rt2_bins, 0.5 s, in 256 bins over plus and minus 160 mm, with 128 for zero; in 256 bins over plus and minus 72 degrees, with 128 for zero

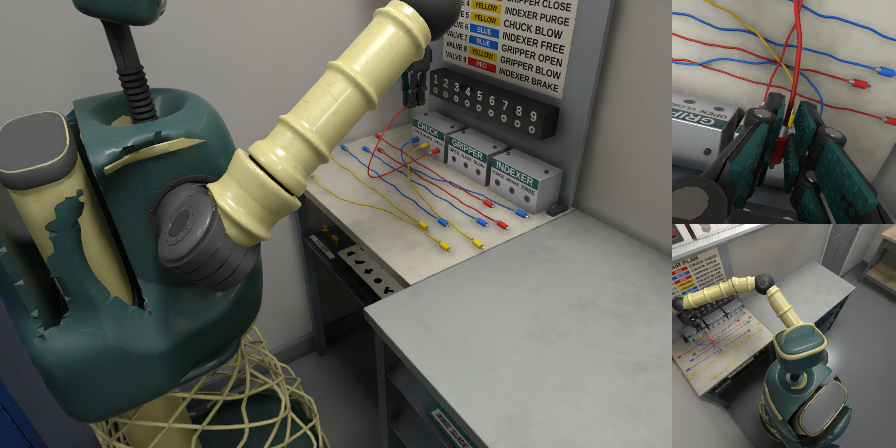R 763 197 1073, 0 -1 -100, 1 100 -1, 12. Base. Camera -24 -911 1585, 35 75 -56, 88 -47 -9

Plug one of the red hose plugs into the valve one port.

0 152 148 132 128 128 129 255 128 128 128
